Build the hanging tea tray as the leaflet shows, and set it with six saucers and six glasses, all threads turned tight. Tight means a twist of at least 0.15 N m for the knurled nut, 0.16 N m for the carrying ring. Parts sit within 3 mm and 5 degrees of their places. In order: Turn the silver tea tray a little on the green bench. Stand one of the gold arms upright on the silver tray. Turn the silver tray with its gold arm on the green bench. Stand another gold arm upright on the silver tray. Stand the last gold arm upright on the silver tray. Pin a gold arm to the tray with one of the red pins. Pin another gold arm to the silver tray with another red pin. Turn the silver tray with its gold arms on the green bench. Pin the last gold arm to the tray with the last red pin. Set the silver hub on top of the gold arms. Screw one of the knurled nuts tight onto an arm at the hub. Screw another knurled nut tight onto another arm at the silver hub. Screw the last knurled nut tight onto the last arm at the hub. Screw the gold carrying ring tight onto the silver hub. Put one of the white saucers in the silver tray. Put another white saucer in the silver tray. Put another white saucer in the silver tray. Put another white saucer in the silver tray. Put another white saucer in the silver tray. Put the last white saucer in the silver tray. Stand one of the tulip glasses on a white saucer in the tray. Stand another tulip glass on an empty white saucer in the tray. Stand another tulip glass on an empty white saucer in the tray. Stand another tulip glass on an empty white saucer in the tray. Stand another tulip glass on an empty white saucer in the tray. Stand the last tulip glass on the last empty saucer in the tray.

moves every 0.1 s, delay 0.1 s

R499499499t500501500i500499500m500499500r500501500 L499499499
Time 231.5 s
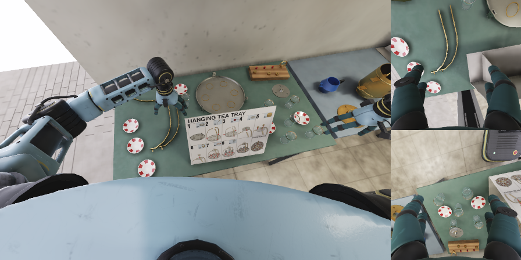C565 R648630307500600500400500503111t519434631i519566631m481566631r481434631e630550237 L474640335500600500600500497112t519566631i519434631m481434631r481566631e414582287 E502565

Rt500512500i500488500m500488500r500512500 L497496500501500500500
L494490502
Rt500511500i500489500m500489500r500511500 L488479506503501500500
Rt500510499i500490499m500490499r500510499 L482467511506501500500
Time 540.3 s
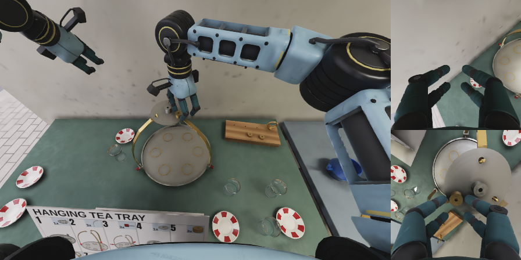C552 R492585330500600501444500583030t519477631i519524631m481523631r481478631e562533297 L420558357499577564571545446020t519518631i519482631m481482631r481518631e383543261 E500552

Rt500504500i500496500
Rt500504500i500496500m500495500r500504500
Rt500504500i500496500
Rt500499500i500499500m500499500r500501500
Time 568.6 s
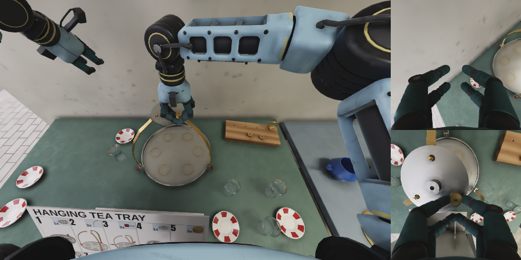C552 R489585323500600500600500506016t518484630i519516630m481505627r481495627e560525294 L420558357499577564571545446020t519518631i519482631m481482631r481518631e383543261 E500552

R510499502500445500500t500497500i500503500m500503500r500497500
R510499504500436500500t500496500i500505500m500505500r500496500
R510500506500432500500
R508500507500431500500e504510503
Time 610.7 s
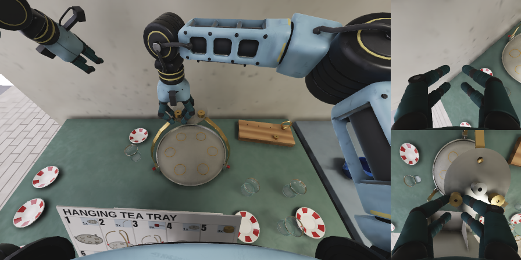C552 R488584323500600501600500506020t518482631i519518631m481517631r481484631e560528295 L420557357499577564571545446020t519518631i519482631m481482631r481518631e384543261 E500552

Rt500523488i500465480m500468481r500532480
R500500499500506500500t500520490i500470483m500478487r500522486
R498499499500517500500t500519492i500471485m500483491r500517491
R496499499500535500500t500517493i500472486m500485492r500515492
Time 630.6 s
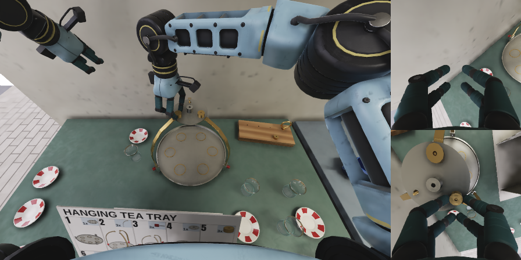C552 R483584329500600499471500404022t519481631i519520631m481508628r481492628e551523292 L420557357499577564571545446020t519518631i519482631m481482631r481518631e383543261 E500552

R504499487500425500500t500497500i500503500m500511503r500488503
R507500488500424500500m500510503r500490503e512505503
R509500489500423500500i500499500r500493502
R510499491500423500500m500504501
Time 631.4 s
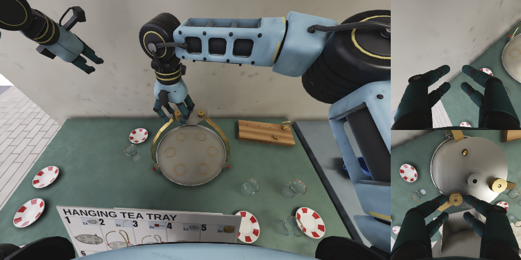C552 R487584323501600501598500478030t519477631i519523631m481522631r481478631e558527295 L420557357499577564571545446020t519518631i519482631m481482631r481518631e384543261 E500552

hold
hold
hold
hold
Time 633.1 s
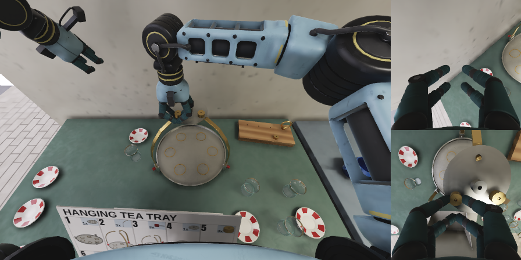C552 R488584323501600500600499496017t519484630i519517631m481505627r481495627e559528295 L420557357499577564571545446020t519518631i519482631m481482631r481518631e383543261 E500552

R491499503500566501500t500516494m500486493
R491499506501573500500i500474488r500513493e484492495
R492499508501576500500t500515495i500475489m500488494r500512494e483490494
R494499509501577500500t500514495i500477490m500489495r500510495
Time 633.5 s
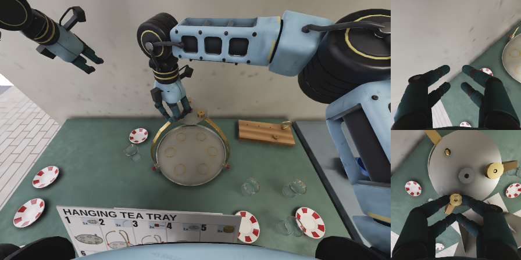C552 R485585324501600500572499431017t519484630i519517631m481505627r481494627e556527295 L420557357499577564571545446020t519518631i519482631m481482631r481518631e383543261 E500552

R497499510500577500500t500513495i500478490m500490495r500509495
R500499511500577500500t500511496i500480492m500492496r500507497
R501499510500571500500t500510497i500482493m500494497r500506498
R503499508501559500500t500509497m500495498r500505498
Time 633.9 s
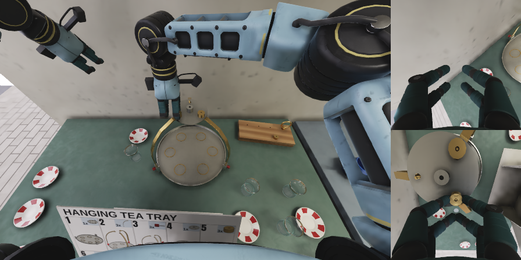C552 R483585328501600499495499400017t519483630i519517631m481506627r481494627e552524293 L420557357499577564571545446020t519518631i519482631m481482631r481518631e384543261 E500552

R503499505501542500500i500484494m500496498r500504498
Rt500508497i500485494m500497498r500503498
R502499500500511500500i500486495m500498499r500502499
Rt500507497i500487495
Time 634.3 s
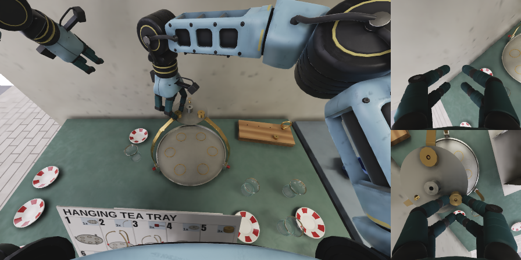C552 R484585330500600500452500412018t519483631i519517631m481506628r481493628e550523292 L420557357499577564571545446020t519518631i519482631m481482631r481518631e384543261 E500552

R501499499500501500500t500508497i500486495
Rt500509497i500485494m500496498r500504498
R501499498500498500500t500507498i500488496
R500499497500489500500t500502500i500496499m500499500r500501500
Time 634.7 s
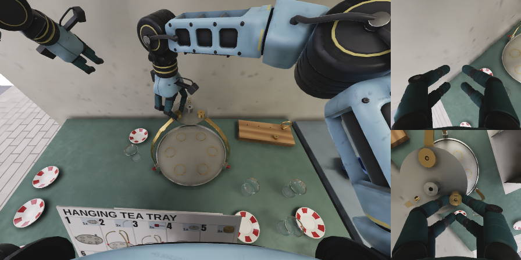C552 R484585330500600499450500414018t519483631i519517631m481506628r481493628e550523292 L420557357499577564571545446020t519518631i519482631m481482631r481518631e384543261 E500552

R500499495500477500500t500499500i500501500m500501500r500499500
R499499493500459500500t500497500i500503500m500504500r500496500
R500499490500445500500t500495499i500505499m500505500r500495500
R501499489500436500500t500494500i500505500m500511502r500489502
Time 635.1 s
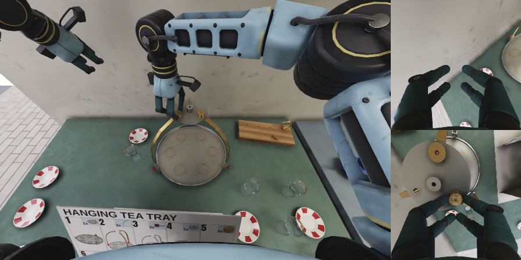C552 R484584329501600499469500405022t519481631i519519631m481508628r481492628e551523292 L420557357499577564571545446020t519518631i519482631m481482631r481518631e384543261 E500552

R503499488500432500500t500497500m500512503r500489503e509504502
R505500488500431500500i500502500m500510502r500490502
R506500489500431500500t500501500m500507502r500493502
R508500490500431500500
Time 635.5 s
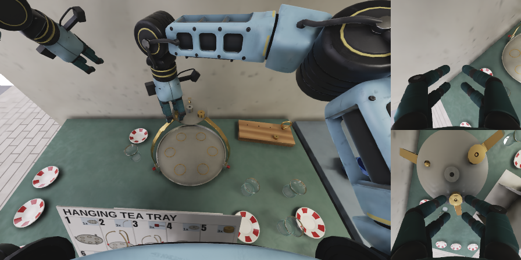C552 R484584325501600500550500413031t519476631i519523631m481520630r481480630e553525293 L420557357499577564571545446020t519518631i519482631m481482631r481518631e384543261 E500552

R509499492500433501500
R509499494500441501500
R508499496500453500500m500501500
R506499497500471500500
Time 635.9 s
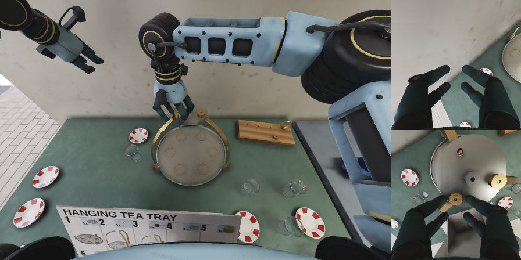C552 R486584323500600501595500467030t519477631i519523631m481522631r481478631e558527295 L420557357499577564571545446020t519518631i519482631m481482631r481518631e384543261 E500552

hold
R502500499500495500500
R501500499
hold
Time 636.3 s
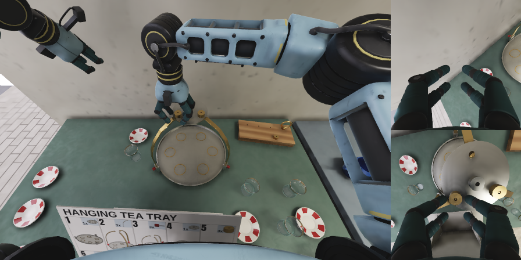C552 R487584323500600501599500486030t519477631i519523631m481523631r481478631e559528295 L420557357499577564571545446020t519518631i519482631m481482631r481518631e384543261 E500552

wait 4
R502499499500493500500
R503499499500488500500
R503499499500488500500
hold
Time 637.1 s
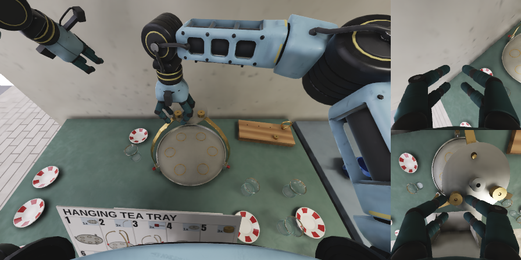C552 R487584323500600501600500491030t519477631i519523631m481523631r481477631e559528295 L420557357499577564571545446020t519518631i519482631m481482631r481518631e384543261 E500552

hold
hold
hold
Rt500505500i500494500m500494500r500506500
Rt500504500i500497499m500496499r500504499
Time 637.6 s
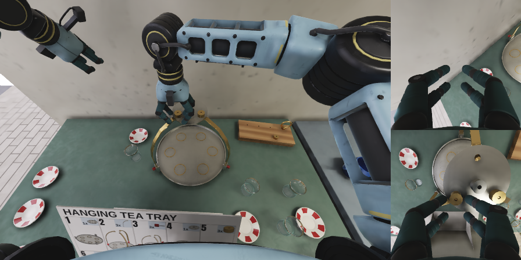C552 R488584323500600500600500498030t519477631i519523631m481523631r481477631e559528296 L420557357499577564571545446020t519518631i519482631m481482631r481518631e384543261 E500552

Rt500510497i500483495m500483494r500517494
Rt500504500i500496500m500495500r500505500
Rt500499501i500502501
Rt500498501m500501503r500499503
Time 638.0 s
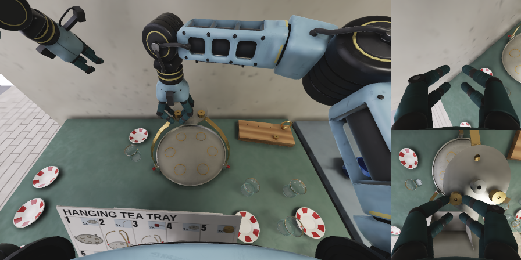C552 R488584323500600500600500498019t519482630i519518630m481512628r481488628e559528295 L420557357499577564571545446020t519518631i519482631m481482631r481518631e384543261 E500552

R501500499t500505498i500491497m500494498r500506498
Rt500517493i500474489m500478489r500522489
Rt500526488i500462479m500467478r500533478
Rt500525487i500462477m500471479r500529479
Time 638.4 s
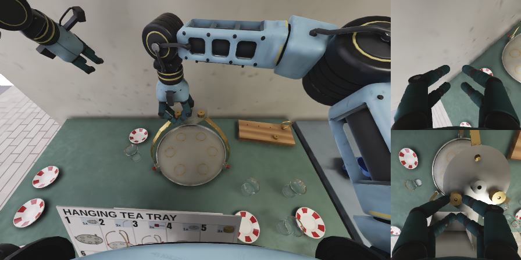C552 R488584323500600500600500498018t519483630i519517630m481508628r481493628e559528296 L420557357499577564571545446020t519518631i519482631m481482631r481518631e384543261 E500552

Rt500525487m500473481r500527481
hold
R501499499500501500500
R499499498500508500500
R498499498500516500500
R497499498500523500500
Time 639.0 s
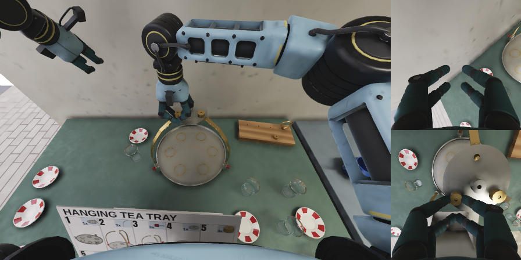C552 R487584323501600500600499493016t519484630i519517630m481505627r481495627e559528295 L420557357499577564571545446020t519518631i519482631m481482631r481518631e384543261 E500552

R496499499500525500500
R496499499500526501500
R497499500501526501500
R497499500501526500500e494495497
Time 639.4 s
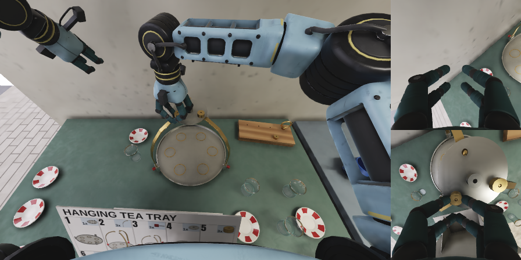C552 R486584323501600500594499466016t519484630i519517630m481505627r481495627e557528295 L420557357499577564571545446020t519518631i519482631m481482631r481518631e383543261 E500552

R497499501500526500500
R497499501500526500500
R497499501500526500500
R497499501500526500500
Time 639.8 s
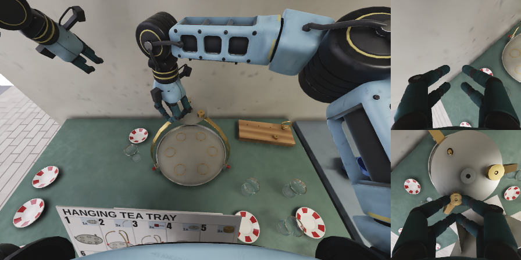C552 R485584324501600500580499440016t519484630i519517630m481505627r481495627e556526294 L420557357499577564571545446020t519518631i519482631m481482631r481518631e383543261 E500552

R498499502501526500500
R498499502501526500500
R498499502501526501500
R499499502500526501500
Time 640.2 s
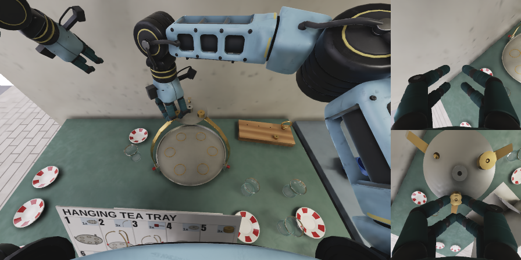C552 R484584325501600500559499419016t519484630i519517630m481505627r481495627e554525294 L420557357499577564571545446020t519518631i519482631m481482631r481518631e383543261 E500552

R499499502500526501500
R499499503500526500500
R499499503500526500500
R500500503500526500500
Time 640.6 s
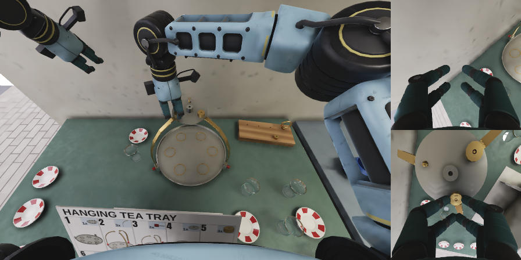C552 R483584326500600499533499406016t519484630i519517630m481505627r481495627e553525293 L420557357499577564571545446020t519518631i519482631m481482631r481518631e383543261 E500552

R500500503501526500500
R500499503501527500500
R501499503501527500500
R501499503500526500500
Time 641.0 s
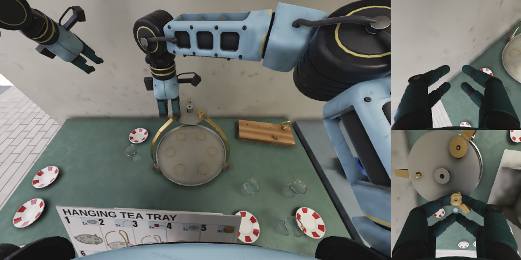C552 R483584327500600500504500400016t519484630i519517630m481505627r481495627e551524293 L420557357499577564571545446020t519518631i519482631m481482631r481518631e383543261 E500552

R502499503500526500500
R502499503500526500500e495495497
R502499503501526500500
R502499502501526500500
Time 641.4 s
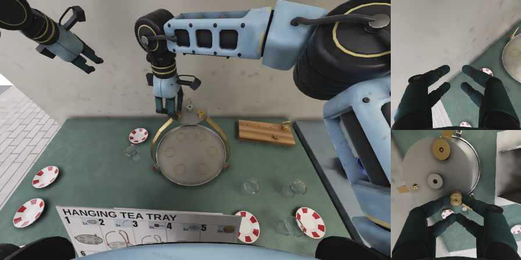C552 R483584329500600499475499403016t519484630i519517630m481505627r481495627e551524292 L420557357499577564571545446020t519518631i519482631m481482631r481518631e384543261 E500552

R502499502500525500500t500524488i500462476
R502499501500518500500
hold
hold
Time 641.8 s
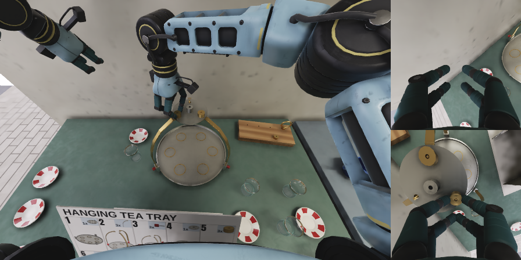C552 R483584330500600499451499413016t519484630i519516630m481505627r481495627e550522292 L420557357499577564571545446020t519518631i519482631m481482631r481518631e383543261 E500552

hold
hold
R500500497500489500500t500519492i500470484m500479487r500521487
R500500495500477500500t500507498i500489496m500493496r500507496
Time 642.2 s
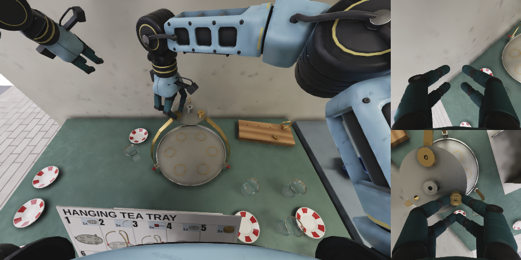C552 R483584330500600499450500413016t519484630i519516630m481505627r481495627e550522291 L420557357499577564571545446020t519518631i519482631m481482631r481518631e383543261 E500552

R499500492500459500500t500499500i500501500m500501500r500499500
R500500490501445500500t500497500i500503500m500503500r500497500
R501500488500436500500t500495500i500505500m500505500r500495500
R503500488500432500500
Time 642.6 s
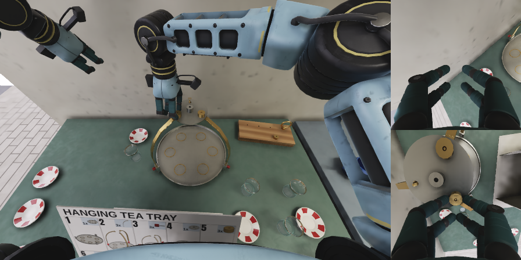C552 R483584328501600500485500401021t519481630i519519631m481507628r481493628e551523292 L420557357499577564571545446020t519518631i519482631m481482631r481518631e384543261 E500552

R505499489500431500500i500502500
R507499490500431500500t500501500m500508502r500492502
R508499490500431500500t500500501i500501501m500509503r500490503
R509499492500432500500m500510503r500490503
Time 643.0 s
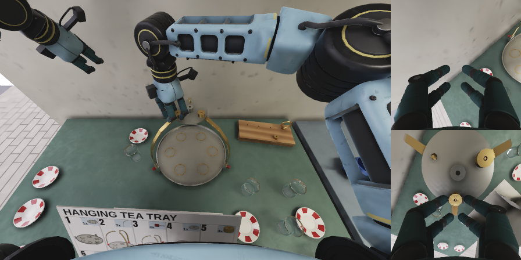C552 R484584325501600500565500424027t519479630i519522631m481513628r481487628e554525294 L420557357499577564571545446020t519518631i519482631m481482631r481518631e384543261 E500552

R509500494500441500500t500499500i500501500m500507502r500493502
R508500496500454500500t500499500m500505501r500495501
R506500497500471500500
hold
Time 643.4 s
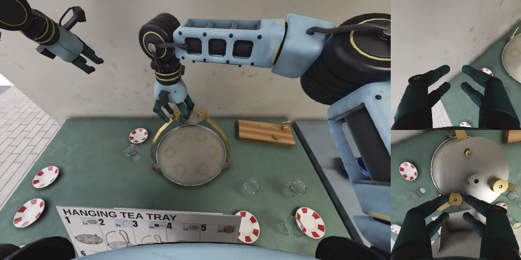C552 R487584323501600501598500478029t519478631i519523631m481522631r481478631e558528295 L420557357499577564571545446020t519518631i519482631m481482631r481518631e383543261 E500552

hold
hold
hold
R501499499
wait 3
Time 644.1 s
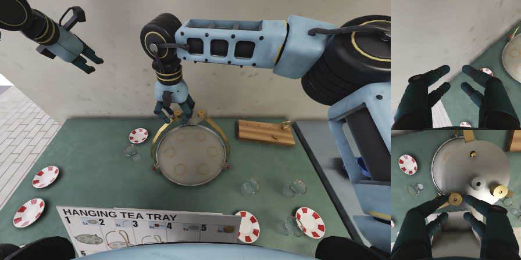C552 R487584323501600501599499486029t519477631i519523631m481522631r481477631e559528295 L420557357499577564571545446020t519518631i519482631m481482631r481518631e384543261 E500552

R499500500500508500500
R498500501500515500500e494497498
R498499500500515500500
R499499500
hold
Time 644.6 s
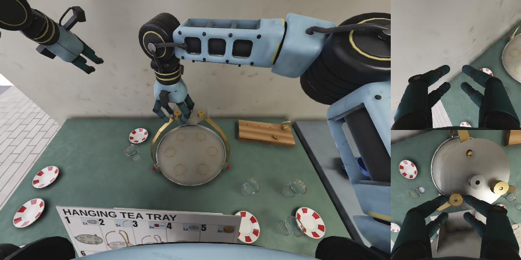C552 R486584323501600500597499474029t519477631i519523631m481523631r481477631e558527295 L420557357499577564571545446020t519518631i519482631m481482631r481518631e384543261 E500552

hold
hold
Rt500506500i500495500m500495500r500505500
Rt500503500i500497500m500497500r500503500
Rt500511497i500484495m500484495r500516495
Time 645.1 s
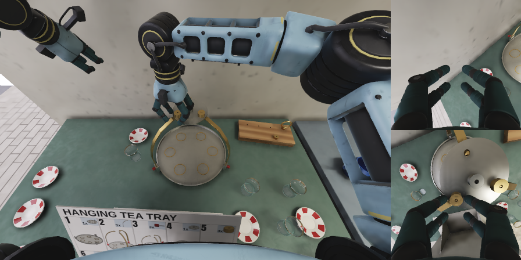C552 R486584323501600500596499471027t519478631i519522631m481522631r481478631e557527295 L420557357499577564571545446020t519518631i519482631m481482631r481518631e384543261 E500552

Rt500505500i500496500m500496500r500504500
Rt500499501i500501501m500497501r500503501
Ri500502501m500500503r500500503
Rt500501500i500499500m500500501r500501501
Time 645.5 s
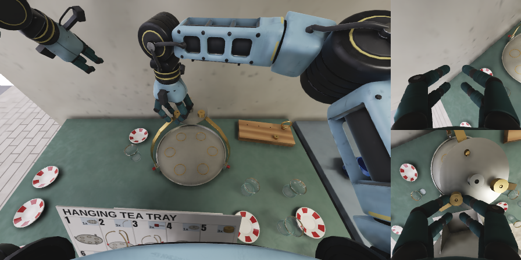C552 R486584323501600500596499471022t519482631i519520631m481514631r481485631e557527295 L420557357499577564571545446020t519518631i519482631m481482631r481518631e384543261 E500552

Rt500513495i500482493m500486493r500515493
Rt500523489i500467483m500472483r500528483
Rt500527485i500461476m500466476r500534476
Rm500473481r500526481
Rt500525487m500474482
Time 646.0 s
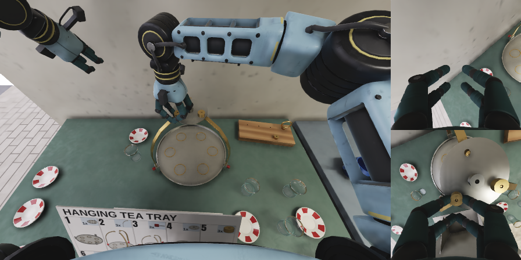C552 R486584323501600500596499471016t519485630i519518631m481505627r481495627e557527295 L420557357499577564571545446020t519518631i519482631m481482631r481518631e384543261 E500552

R502499498500501501500r500525482
R501499498500503501500i500461476
R501499499500506501500
R500499499500508500500
R500499499500509500500
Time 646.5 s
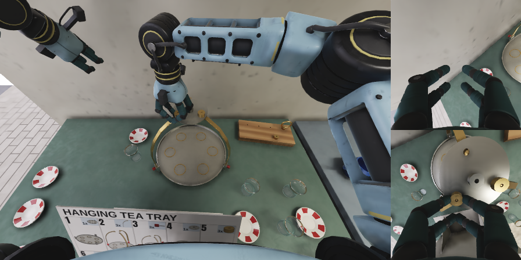C552 R486584323500600500595500470016t519485630i519518631m481505627r481495627e558527295 L420557357499577564571545446020t519518631i519482631m481482631r481518631e384543261 E500552

R500499498500509500500
R500499498501510500500
R499499499501514500500
R498499500500519500500
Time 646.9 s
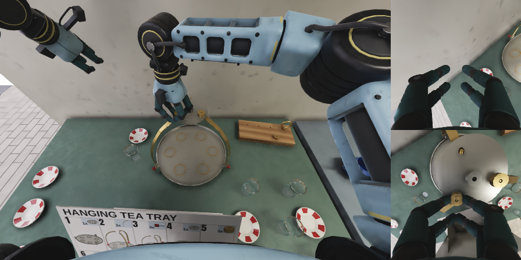C552 R486584323500600500591500459016t519485630i519518631m481505627r481495627e557527295 L420557357499577564571545446020t519518631i519482631m481482631r481518631e384543261 E500552

R498499501500524500500
R498499501500526500500
R498499501500527500500
R498499501500527500500
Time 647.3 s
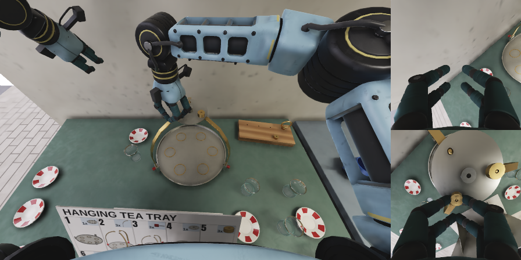C552 R485584324501600500579499439016t519485630i519518631m481505627r481495627e555526294 L420557357499577564571545446020t519518631i519482631m481482631r481518631e384543261 E500552

R498499502501527500500
R498499502501526500500
R498499502501526501500
R498499502500526501500
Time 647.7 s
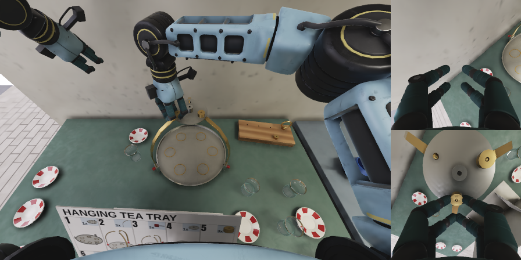C552 R484584325501600500560499420016t519485630i519518631m481505627r481495627e553525294 L420557357499577564571545446020t519518631i519482631m481482631r481518631e384543261 E500552

R499499503500527500500
R499499503500527500500
R499499503501527500500
R499499503501526500500
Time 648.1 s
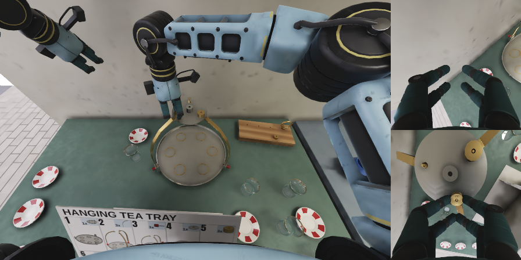C552 R483584326501600499531499405016t519485630i519518631m481505627r481495627e552525293 L420557357499577564571545446020t519518631i519482631m481482631r481518631e383543261 E500552

R500499503501526500500
R500499503500526500500
R500499503500527500500
R500499503500527500500e495496497
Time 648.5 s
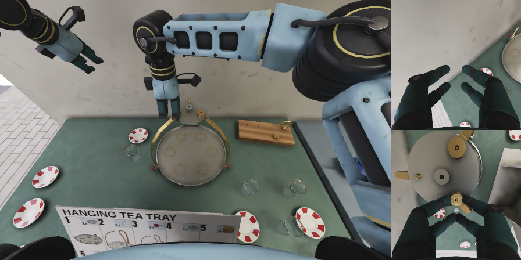C552 R483584328501600500501500400016t519485630i519518631m481505627r481495627e551524293 L420557357499577564571545446020t519518631i519482631m481482631r481518631e383543261 E500552

R501499503501527500500
R501499503501526500500
R501499502501526500500
R501499502500525500500
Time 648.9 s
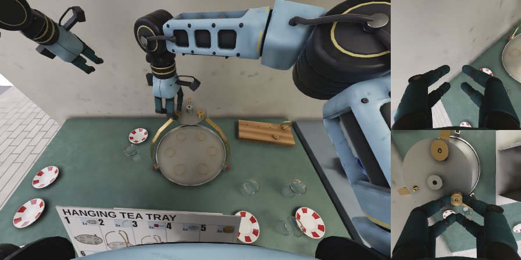C552 R483584329501600499471500404016t519485630i519518631m481505627r481495627e550523292 L420557357499577564571545446020t519518631i519482631m481482631r481518631e383543261 E500552

R501499501500519500500
hold
hold
R500499498500500500500
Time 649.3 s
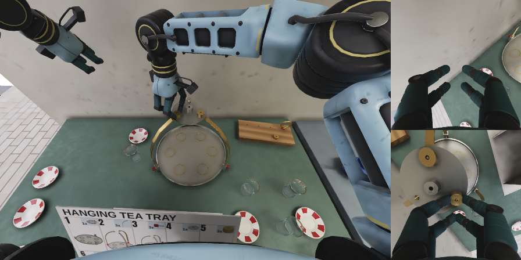C552 R483584330501600499451499413016t519485630i519517631m481505627r481495627e549522292 L420557357499577564571545446020t519518631i519482631m481482631r481518631e383543261 E500552

hold
hold
hold
hold
R499499497501489500500t500521490i500466480m500478486r500522485
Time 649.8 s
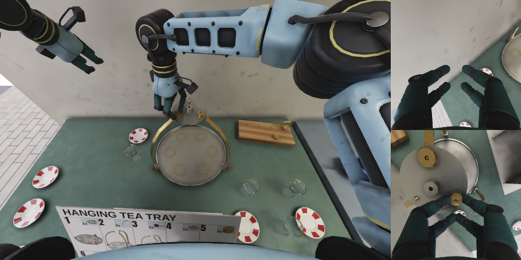C552 R483584330501600499450499413016t519485630i519517631m481505627r481495627e549522292 L420557357499577564571545446020t519518631i519482631m481482631r481518631e383543261 E500552

R498499495501476501500t500509497i500484494m500490495r500510495
R497499492501458501500t500499500i500501500m500501500r500499500
R498499489501445501500t500498500i500503500m500503500r500497500
R500499488501435500500t499496500i500505500m500504500r500496500
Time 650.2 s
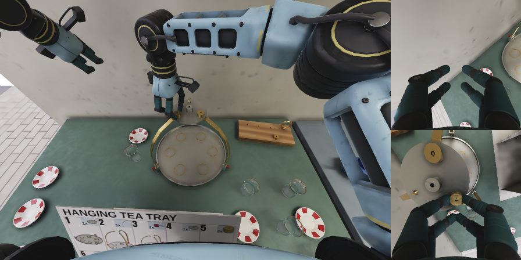C552 R483584329500600500469500405018t520483631i519518631m481506627r481494627e550523292 L420557357499577564571545446020t519518631i519482631m481482631r481518631e383543261 E500552

R502500488500432500500t499495500i500506500m500510502r500490502
R505499488500431500500t499494500m500512503r500488503
R507499489500431500500t500497500i500501500m500511503r500488503
R509499491500430500500m500508502
